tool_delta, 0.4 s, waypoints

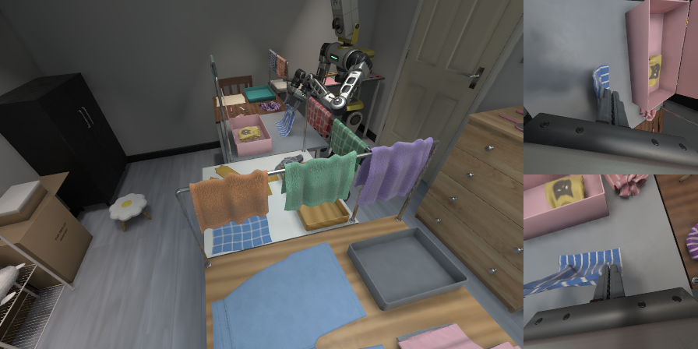R 144 631 1608, -48 87 -10, -19 1 98, 2. L 184 611 1421, -50 86 -9, -85 -48 21, 2. Base. Camera 1583, -4 64 77, 100 6 0

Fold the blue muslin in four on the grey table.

R460502504499489499501 L487459503511497500501 B500500500
